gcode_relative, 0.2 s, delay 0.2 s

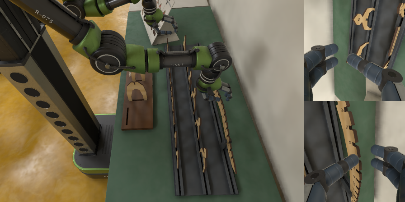R 683 -167 151, 50 1 -87, 87 1 50, 18, tips 0 -2 142, 12 33 146, -12 33 146. L 498 203 227, 64 1 -76, -76 -1 -64, 14, tips 0 -2 140, 12 -33 147, -12 -33 147. Base. Camera 451 -653 810, -6 59 -80, 100 0 -7

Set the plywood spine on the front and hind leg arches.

T1 G91 G1 X-0.1 Y0.3 Z-12.2 A0.0 B0.0 C0.0 S17.8
T2 G91 G1 X0.0 Y0.0 Z0.0 A0.0 B0.0 C0.0 S13.9
